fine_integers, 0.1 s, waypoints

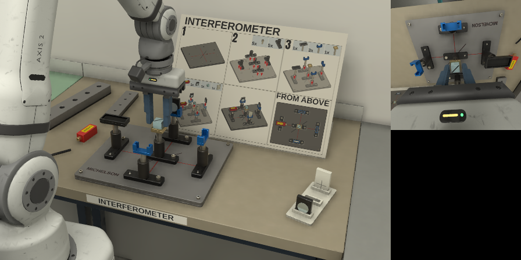R 464 -102 118, 0 0 -100, 7 100 0, 30. Base. Camera -489 -426 670, 84 21 -50, 25 -97 1
46419,-10202,11765,1173,31366,9,2981,0,0,0

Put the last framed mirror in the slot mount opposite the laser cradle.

46329,-10376,14293,1174,31354,12,2981,38,-1,0
